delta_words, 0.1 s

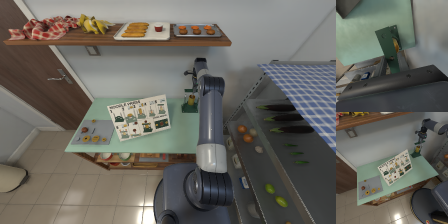R 212 605 706, 0 100 1, 1 -1 100, 32. Base. Head 0 52. Camera 849, 0 79 62, 100 0 0

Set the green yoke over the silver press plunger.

R left 1 down 2 tipaway 0 close 32
